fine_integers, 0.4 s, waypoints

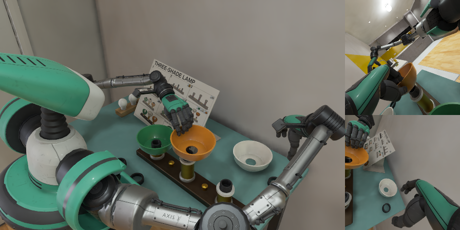R 540 -432 271, 11 10 -99, 70 70 15, 72, tips 15 3 124, 24 90 126, 6 90 125, -10 40 66, -21 39 59. L 424 -105 206, -13 -50 -85, 30 80 -52, 0, tips 16 -42 123, 21 -55 125, 2 -52 124, -12 -56 120, -27 -63 109. Base. Camera -140 -652 823, 57 59 -57, 71 -70 -1
53993,-43190,27091,11760,28430,2124,7209,1484,290,12440,2406,8989,12566,636,9009,12505,-988,4041,6575,-2104,3946,5937,42351,-10468,20628,-5030,-29365,8336,0,1571,-4219,12316,2093,-5494,12542,228,-5215,12427,-1229,-5570,12026,-2741,-6281,10867,0,0,0

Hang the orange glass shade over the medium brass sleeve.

53985,-43192,27152,11757,28426,2143,7216,1488,291,12441,2406,9007,12565,632,9052,12503,-993,4002,6515,-2074,3943,5938,42244,-23909,18410,-4128,-29780,8586,0,1827,-7673,10312,1893,-2795,11043,446,-4194,11857,-1171,-5285,11912,-2733,-6210,10872,2,7,-1
